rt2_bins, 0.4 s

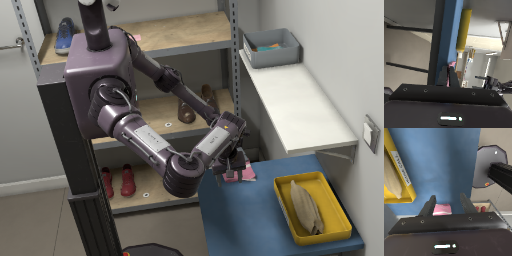R 413 -155 159, 5 18 -98, -100 0 -5, 60. L 526 125 6, 25 -94 -21, 6 -20 98, 5. Base. Camera 240 -1318 1207, 4 82 -57, 99 -12 -9

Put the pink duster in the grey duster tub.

0 128 128 128 128 128 128 115 127 128 128 128 128 128 239 128 128 128
